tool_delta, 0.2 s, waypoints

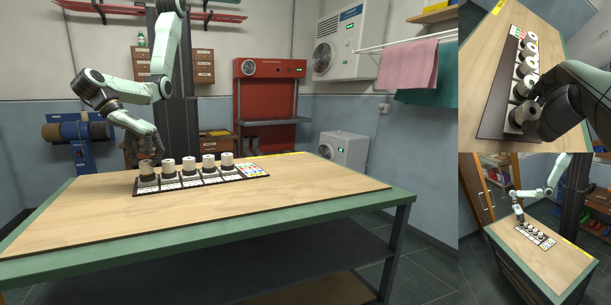R -269 204 650, 0 100 0, 100 0 -2, 37, tips 19 27 149, 31 83 150, 9 83 150, -14 48 79. Base. Camera 300, 0 27 96, 100 2 0

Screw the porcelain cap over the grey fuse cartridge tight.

R500500500500500527482t502518496i499492498m499492497r500500496 B501500500
